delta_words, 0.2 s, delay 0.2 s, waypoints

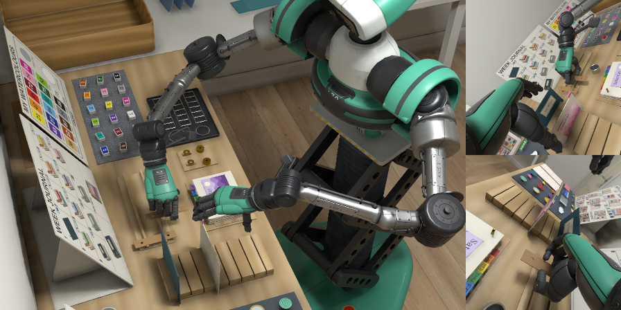R -151 1497 1315, 0 100 -4, 32 -4 -95, 9, tips 17 29 107, 18 64 108, 6 44 67, -9 40 59, -21 40 54. L -10 1347 1167, -21 98 8, 93 22 -29, 96, tips 15 12 123, 21 -106 124, 4 -106 125, -13 -107 122, -28 -104 102. Base. Camera 1553, 1 70 71, 100 -1 0

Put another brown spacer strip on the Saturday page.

R right 90 up 10 away 20 tipaway 0 close 9t500503499i501496498m500501498r500501499l500501499 L right 1 near 1 B500500500
